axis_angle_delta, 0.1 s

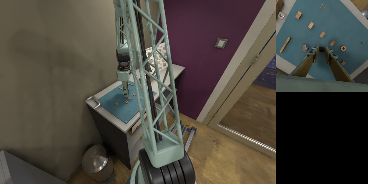R 536 -365 24, 0 0 -100, -50 87 0, 25. Head -53 39. Camera 31 142 618, 46 -62 -63, -80 -60 0

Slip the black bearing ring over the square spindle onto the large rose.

position: 0.0 0.0 -0.1; gripper: 1.9
head: 0.1 -0.1
